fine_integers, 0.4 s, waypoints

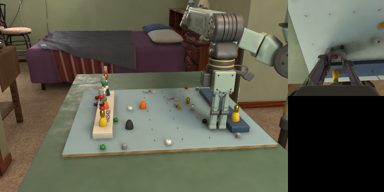R 526 152 31, -1 0 -100, -6 -100 0, 27. Base. Camera 774 783 355, -7 -93 -37, -100 8 0
52611,15230,3051,-31374,1011,95,2747,0,0,0

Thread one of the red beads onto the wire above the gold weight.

52613,15222,3078,-31371,1012,92,850,-47,2,-1
